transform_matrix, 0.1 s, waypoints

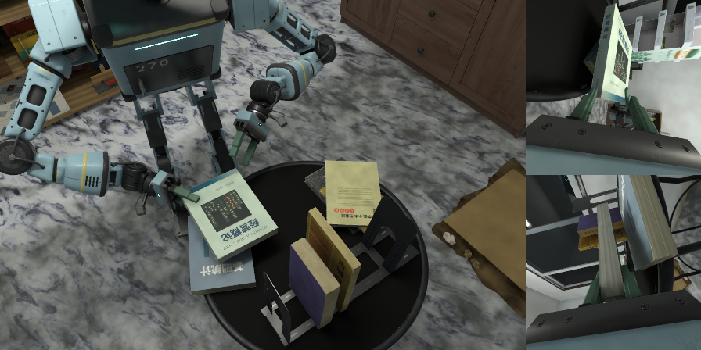R 479 -53 86, 72 69 -3, -1 -2 -100, 28. L 408 105 133, 66 -63 -41, 5 -51 86, 57. Base. Camera 1188 -82 1100, -57 19 -80, 35 94 -3
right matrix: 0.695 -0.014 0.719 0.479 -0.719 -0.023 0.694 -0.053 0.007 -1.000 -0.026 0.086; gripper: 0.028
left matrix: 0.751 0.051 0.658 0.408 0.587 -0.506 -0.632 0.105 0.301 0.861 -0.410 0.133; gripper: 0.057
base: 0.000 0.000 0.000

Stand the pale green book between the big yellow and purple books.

right matrix: 0.835 0.009 0.550 0.488 -0.550 0.004 0.835 -0.057 0.006 -1.000 0.009 0.102; gripper: 0.000
left matrix: 0.722 0.046 0.691 0.400 0.653 -0.377 -0.657 0.101 0.230 0.925 -0.302 0.132
